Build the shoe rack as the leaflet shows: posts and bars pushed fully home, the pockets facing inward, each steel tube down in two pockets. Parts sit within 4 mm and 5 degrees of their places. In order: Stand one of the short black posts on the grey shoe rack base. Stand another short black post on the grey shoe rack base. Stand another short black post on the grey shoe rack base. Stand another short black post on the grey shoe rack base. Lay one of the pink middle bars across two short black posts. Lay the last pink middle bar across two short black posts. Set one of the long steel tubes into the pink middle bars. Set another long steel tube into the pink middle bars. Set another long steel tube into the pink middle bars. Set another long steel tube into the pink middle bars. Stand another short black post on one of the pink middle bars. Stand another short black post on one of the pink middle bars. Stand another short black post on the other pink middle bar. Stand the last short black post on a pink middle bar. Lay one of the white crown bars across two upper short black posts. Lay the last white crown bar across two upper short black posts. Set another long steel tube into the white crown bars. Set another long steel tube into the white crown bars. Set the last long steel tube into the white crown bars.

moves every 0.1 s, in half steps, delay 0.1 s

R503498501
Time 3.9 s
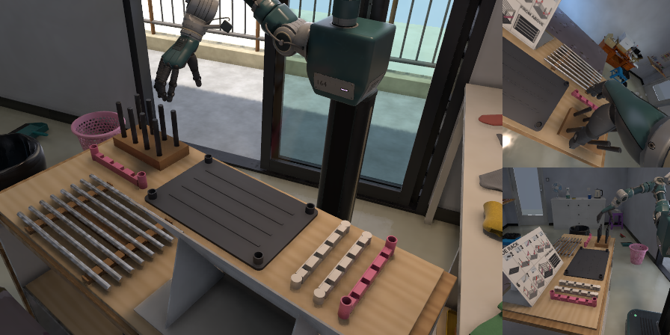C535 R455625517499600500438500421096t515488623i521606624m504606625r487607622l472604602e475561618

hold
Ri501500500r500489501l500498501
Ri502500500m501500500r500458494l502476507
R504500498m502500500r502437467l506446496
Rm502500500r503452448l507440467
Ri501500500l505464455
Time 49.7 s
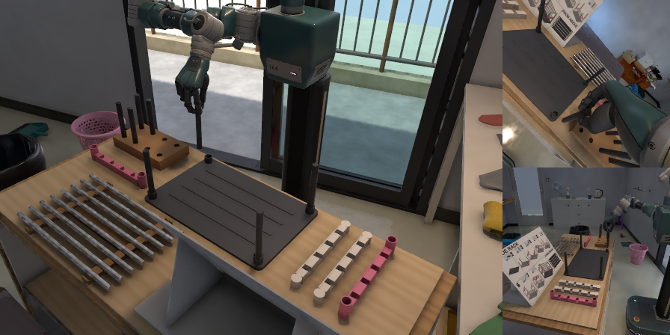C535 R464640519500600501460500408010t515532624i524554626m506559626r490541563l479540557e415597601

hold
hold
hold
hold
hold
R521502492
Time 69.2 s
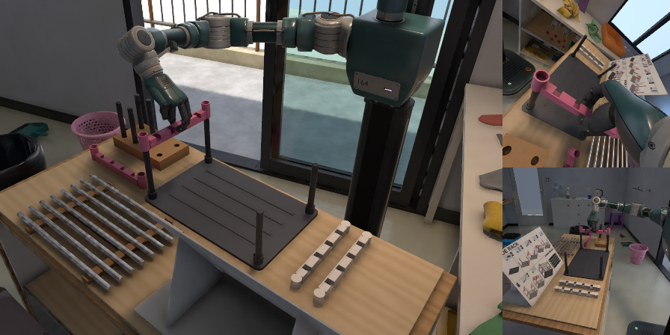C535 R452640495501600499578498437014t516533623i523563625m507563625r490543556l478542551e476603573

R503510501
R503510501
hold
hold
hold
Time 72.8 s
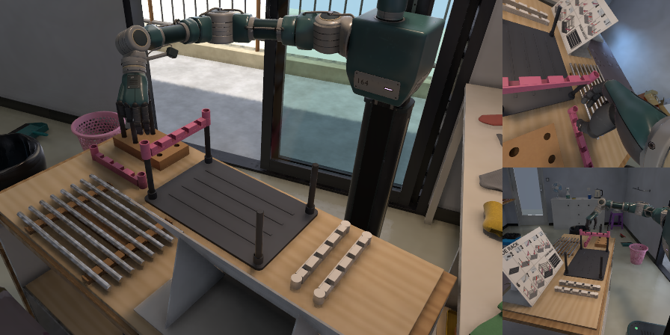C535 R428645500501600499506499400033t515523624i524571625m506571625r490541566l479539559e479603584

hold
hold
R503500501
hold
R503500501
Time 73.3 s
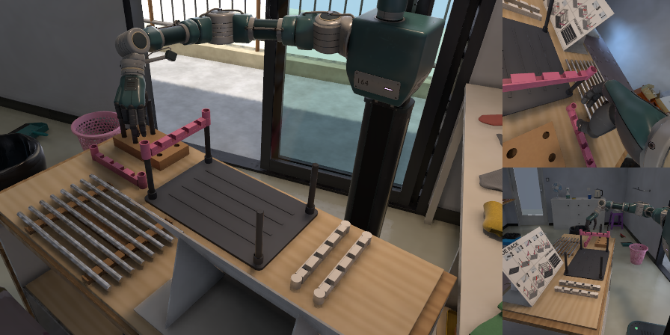C535 R427646500501600499504499400033t515523624i524571625m506571625r490541566l479539559e479603584

hold
hold
hold
R471532505500526500500t500501500m500499500
R442566507502552499500t501505500i500498500m500497500r500500499l500500499
R425586509502566499500t500500501i500499500m500499500r500499500l501500500
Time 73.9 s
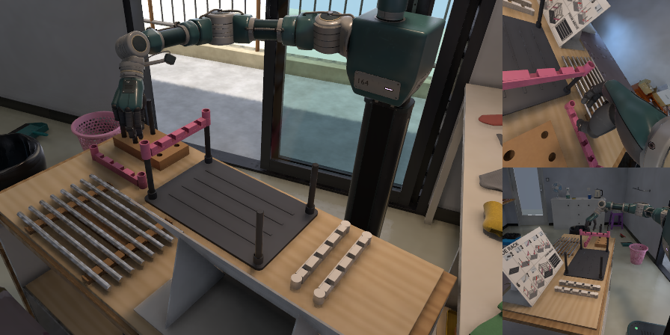C535 R423650501501600499493499400032t515524624i524571625m506570625r490541566l479539559e479604585

R427584505503566501500m500501500l500500501
R437574507501560502500i500501500r500500501l500500501e493514475
R449564509501550502500
R462546509501538502500
R478534506501526502500
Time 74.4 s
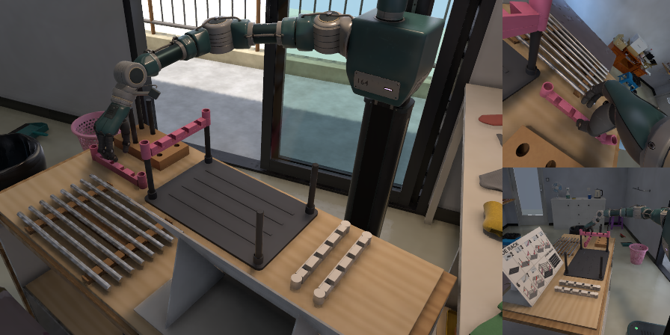C535 R407669503501600500446500416032t515523625i524571625m506571625r490540566l478539560e478608580

R489518505501516502500
R497508504
R500502500500504500500
R502500499
hold
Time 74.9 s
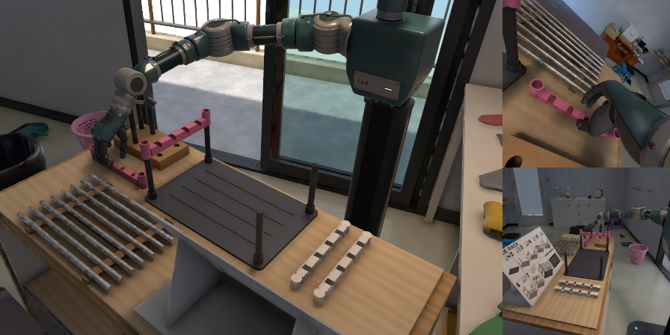C535 R404673504501600500437501422032t515523625i524571625m506571625r490540566l479539560e478609578

hold
hold
hold
R504496500
R504494500
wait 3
R504506500499498503500
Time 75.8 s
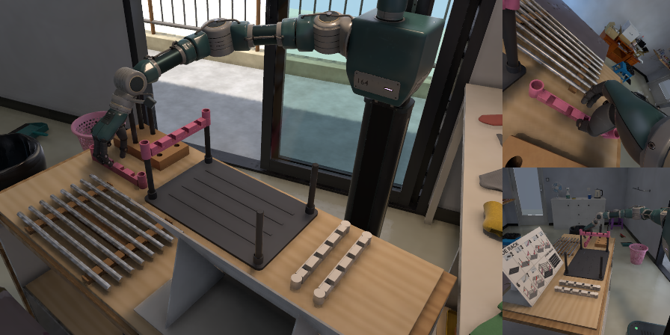C535 R404673504501600500437501422032t515523625i524571625m506571625r490540566l479539560e478609578

R506512499
R507520501
R504522500
R504522500
R504518500
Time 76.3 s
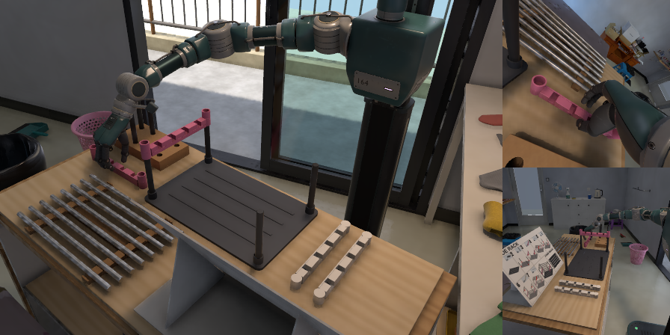C535 R404677504500600500438500422032t515523625i524571625m506571625r490540566l479539560e478611578

R504514500
R503510501
hold
hold
hold
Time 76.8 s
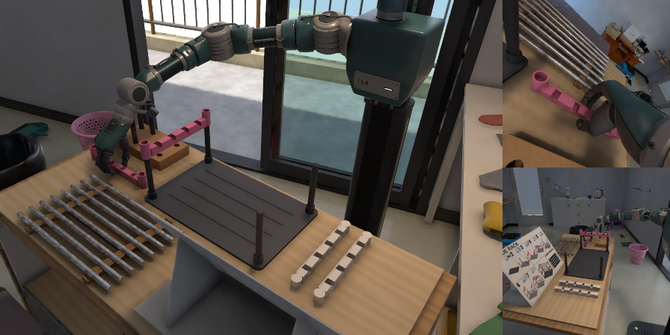C535 R404680504500600500438500422032t515523625i524571625m506571625r490540566l479539560e478612577

Rt500506500i500495500m500495500
R504500500i500490500m500489500
Rt500506499i500489500m500490500
Rt500505500i500495500m500495500
Rt500501500i500501500m500499500
Rt501515496i499495498m500494497r500500498l500500499
Rt503527489i498487495m499488494r500500497l501500497
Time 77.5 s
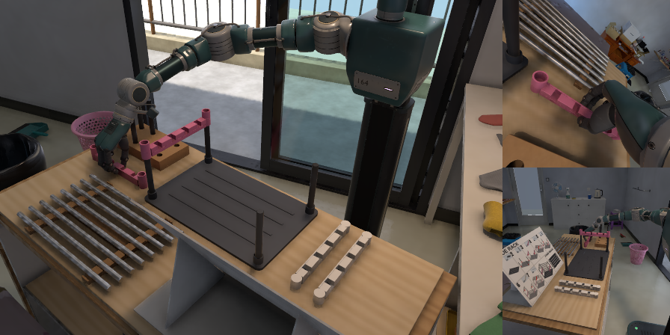C535 R405680504500600500438500422018t515529625i524562625m506562626r490540566l478539560e478612577

Rt503530487i498485495m499485493r500500497
Rt503527489i498486495m499486494r500500497l501501497
R503494501i497485495m500485493r500500497
R503476501t503525490i497486495m500486494r500500497l500500498
R504450500501496502500t502524491i498487496m499487494r500500497l500500498
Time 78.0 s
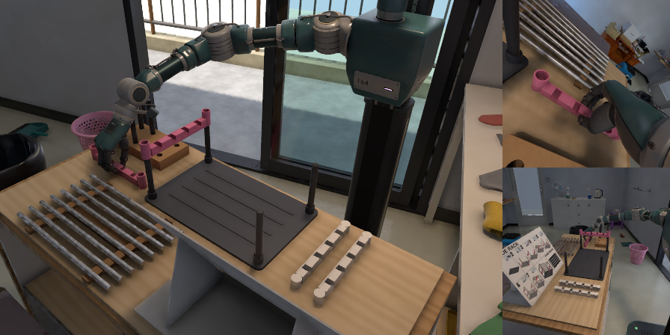C535 R404680504500600500438500422014t515532624i523561625m507561625r490540561l479540556e478612577

R505420497501492502500t502522492i499488496m499488495l500500498
R507400497500488500500t502520493i499489496m499489495r500501497l500501498
R511386495500484500500t501519494i498490497l500501498e497468504
R516382492500480500500t501518494i498491497m499490496e499464503
R525384488500476500500t501517494m499491496r499501499l500501499e495466494
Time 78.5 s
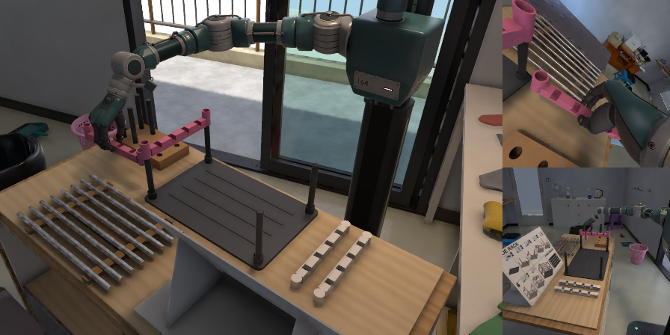C535 R406658503499600500445500416015t515531624i523561625m506561625r490541557l479541552e478606580

R534386482500474500500l500501499
R548396475500470500500t501517495r500501499
R562408467500466500500t502519494m500490496r500501499
R579428456500462500500t502520493i499490496
R592448450500462500500
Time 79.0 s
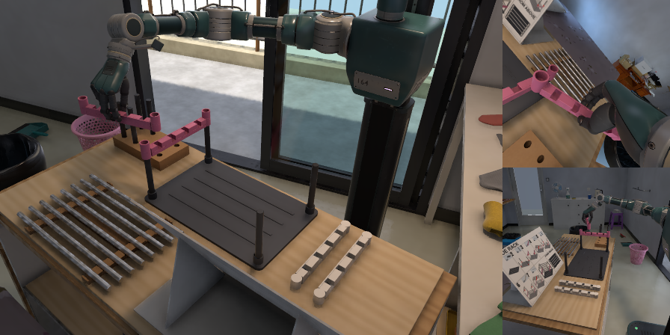C535 R416632497499600500469499405015t515531624i523561625m506561625r490542556l478542551e477599580

R602470448502462499500i499491497r500501500
R605484446502464499500m499490495e499496487
R607496445500464500500e498496486
R607502445499466498500
R605506446499468498500
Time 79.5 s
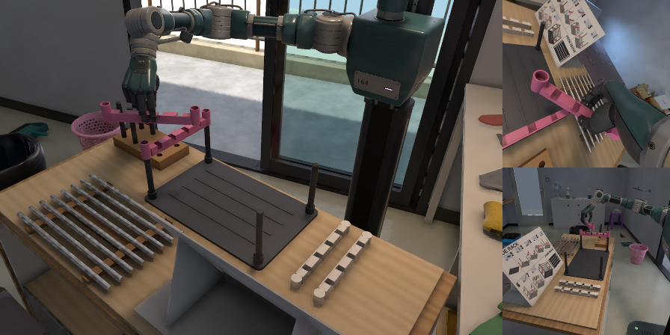C535 R441627483499600500501500400015t515531624i524561625m506561625r490543556l478542551e477597577

R605508446499468498500
R605510446500468500500
R605508446500468500500e493504461
R605510446500470500500e495500456
R605510446500470500500e497502451
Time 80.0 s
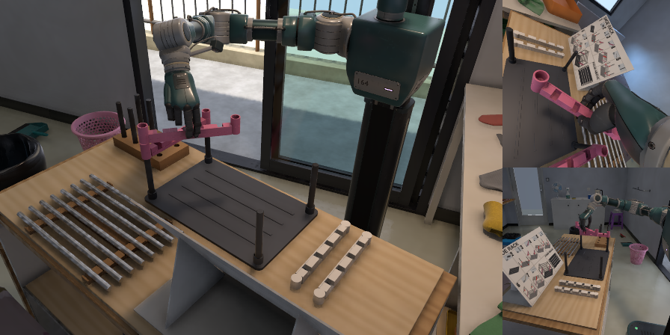C535 R467630469499600500529500404015t515531624i524561625m506561625r490543556l478542551e476599570

R605510446502470499500t502521493i498490496m500489495e497504442
R604508445499468498500e500506434
R604508445499468498500e503508430
R604508445500468500500e505504427
R604510445500468500500
